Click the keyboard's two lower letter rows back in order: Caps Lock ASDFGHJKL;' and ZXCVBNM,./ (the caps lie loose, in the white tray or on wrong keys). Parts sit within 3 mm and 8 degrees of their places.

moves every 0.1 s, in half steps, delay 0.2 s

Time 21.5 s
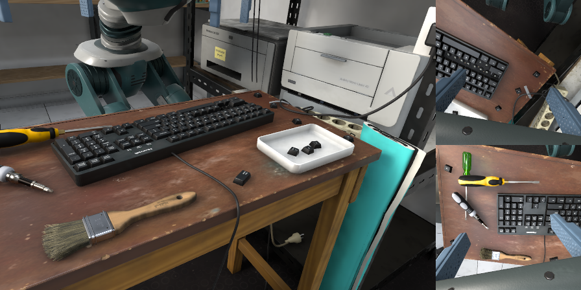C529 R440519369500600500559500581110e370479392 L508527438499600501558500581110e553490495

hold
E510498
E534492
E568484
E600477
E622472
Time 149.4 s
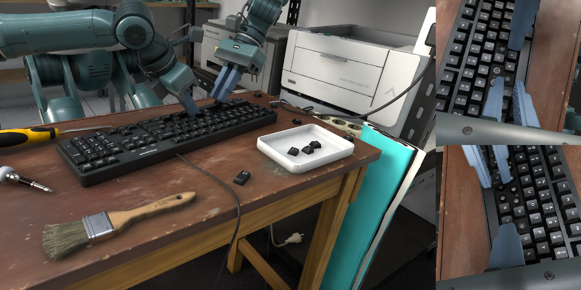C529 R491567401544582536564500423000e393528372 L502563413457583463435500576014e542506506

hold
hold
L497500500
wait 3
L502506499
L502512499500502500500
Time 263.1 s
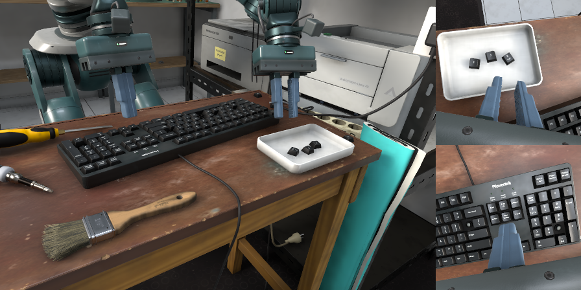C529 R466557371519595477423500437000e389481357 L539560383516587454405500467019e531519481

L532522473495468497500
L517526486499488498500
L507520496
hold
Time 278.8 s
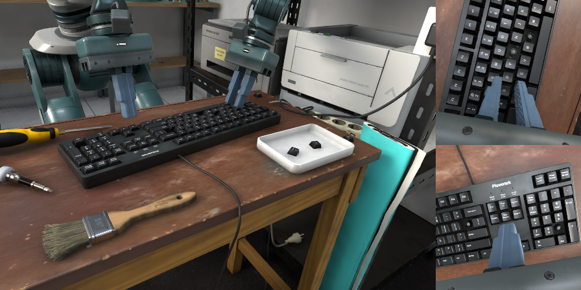C529 R466557371519595477423500437000e389481357 L512565413470592475435500576020e541507500

hold
L500502500500500500481
L502504499
L500506497
L499506498
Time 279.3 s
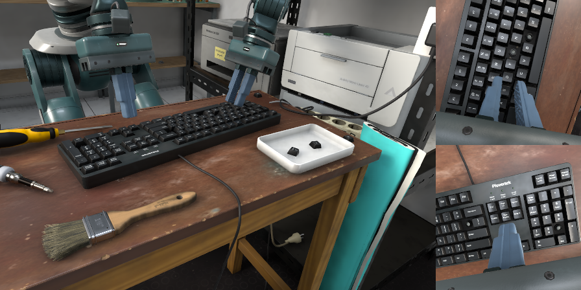C529 R466557371519595477423500437000e389481357 L512565413470592475435500576010e541507500

L500508500
L501512502
L501526502
L500536500
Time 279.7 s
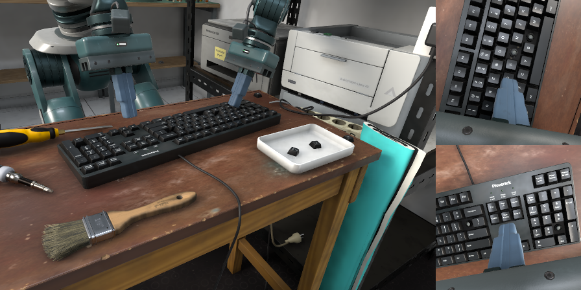C529 R466557371519595477423500437000e389481357 L512567412470592475435500576000e541507500

L501540502
hold
hold
hold
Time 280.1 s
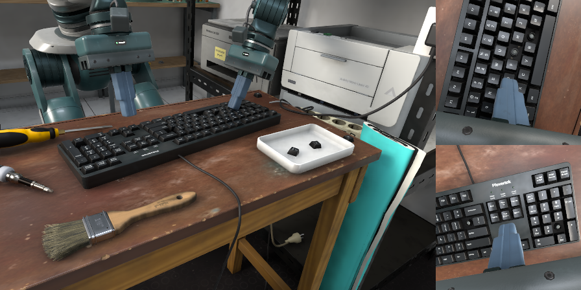C529 R466557371519595477423500437000e389481357 L512568412470592474435501576000e541508500

L501524502
L501510502
L501496502
L503484500
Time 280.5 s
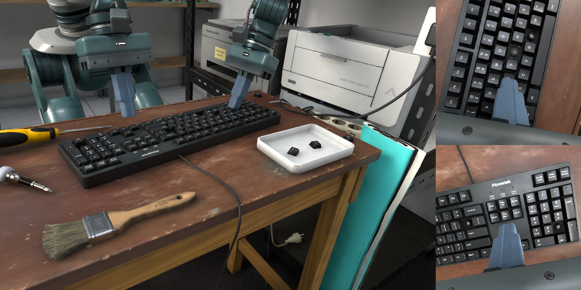C529 R466558371519595477423500437000e389482357 L512568412470592475435500576000e541508500

L512470495500498500500
L525466489500492500522
L551474480498472501500
L576482472494452502500
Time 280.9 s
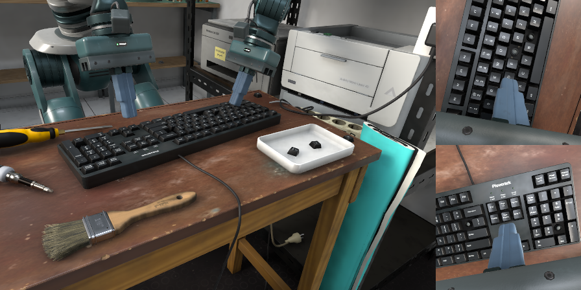C529 R466557371519595477423500437000e389481357 L515563411471592475433499574002e542506499

L591488468493440504500
L594492465493436504500
L594496465494436502500
L594498465493436501500
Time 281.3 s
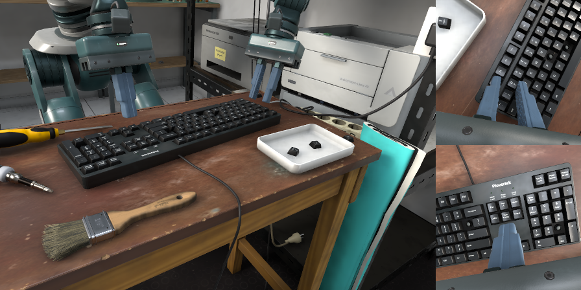C529 R466557371519595477423500437000e389481357 L533560405482590461409500541022e542505501

L595500467492434499500
L595502467492434499500
L593504468490436498500
L589508469492440496500
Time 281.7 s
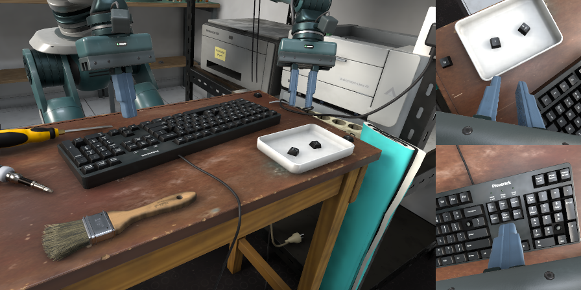C529 R466557371519595477423500437000e389481357 L551560398500588453400500499022e541505497

L579514475495450497500
L561520479496464498500
L538526486497480497500
L518528493
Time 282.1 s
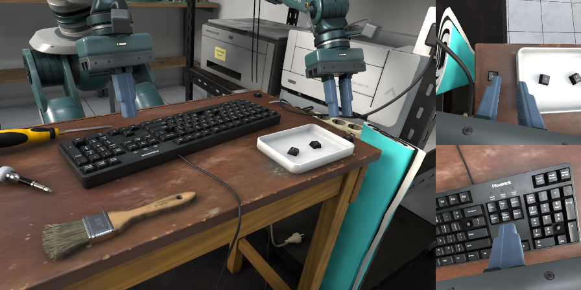C529 R466557371519595477423500437000e389481357 L570563392522586454410500457022e539506489

L504518499
hold
L500500500
hold
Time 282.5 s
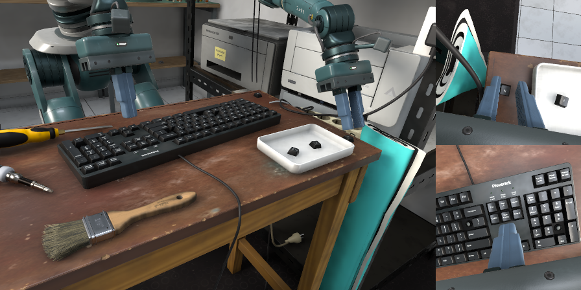C529 R466557371519595477423500437000e389481357 L573567391524585454411501455022e538508487

L500502500
L500512500
L502522499500502500500
L502524499
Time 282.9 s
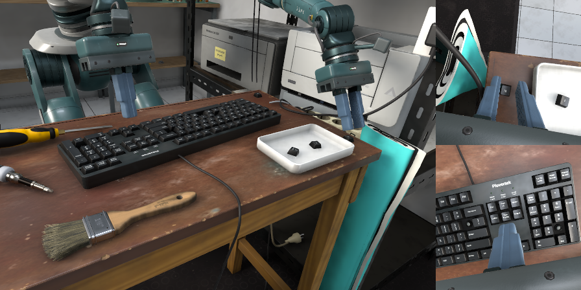C529 R466557371519595477423500437000e389481357 L573567391524585454411501455022e538508487

L502520499
L500512500
L500506500
L500502500
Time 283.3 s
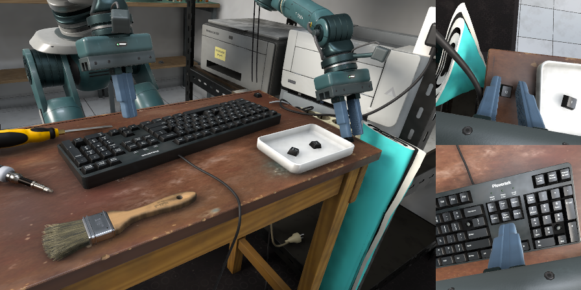C529 R466557371519595477423500437000e389481357 L573572391524585454410501455022e537510486

L500502500500500500496
hold
L500500500500500500496
hold
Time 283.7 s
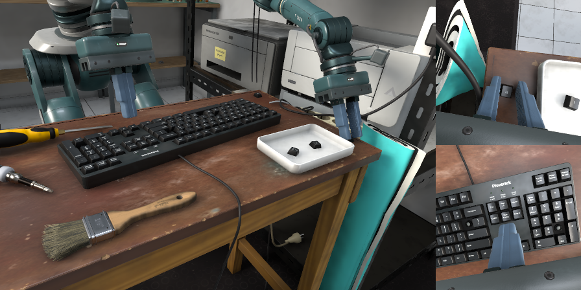C529 R466557371519595477423500437000e389481357 L573572391524585454410501455018e537510486

L500500500500500500496
hold
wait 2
L500494500
L500488500
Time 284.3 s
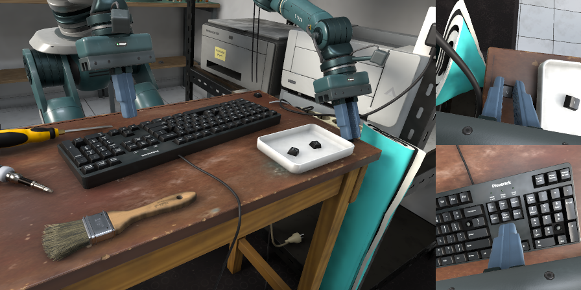C529 R466557371519595477423500437000e389481357 L573572391524585454410501455015e537510486

L496472501
L484460503500506500500
L461460504501528502500
L440468506501550502500
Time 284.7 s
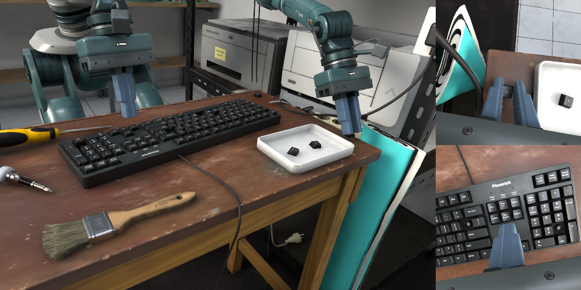C529 R466557371519595477423500437000e389481357 L572567391523585453410501457015e538508488

L431476506500564500500
L431486509501570502500
L434492509501572502500
L434496509501570502500
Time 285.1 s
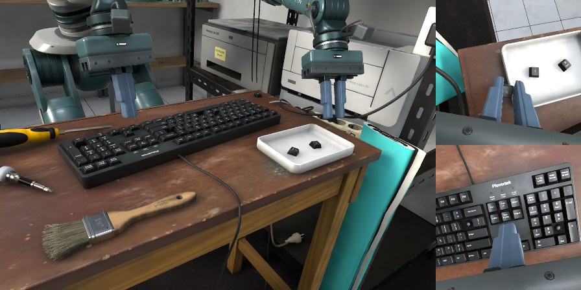C529 R466557371519595477423500437000e389481357 L558561393501586449400501499015e540507494

L434496509500570500500
L434498509500572500500
L435498510501572502500
L435498513501572502500
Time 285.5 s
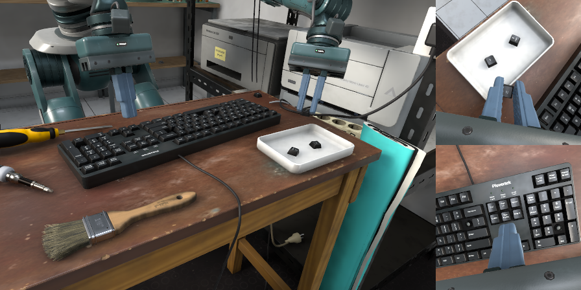C529 R466557371519595477423500437000e389481357 L544560395475586455413500549015e539508492

L437498512500570500500
L437500512500572500500
L437500512500572500500
L438500513500572500500
